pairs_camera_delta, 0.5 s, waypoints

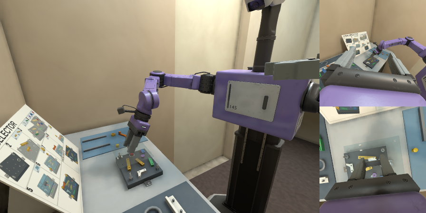R -126 165 620, -39 92 6, -49 -26 83, 43. L 232 -73 301, -89 -3 46, 45 -25 86, 94. Base. Camera 429, -2 -95 -31

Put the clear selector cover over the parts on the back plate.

R: position x=+30 y=+16 z=-18 rotation rx=+0.0 ry=+0.0 rz=-0.2 grip=-10 | L: position x=+0 y=+0 z=+0 | base forward=+0 left=+0 turn_left=+0.0
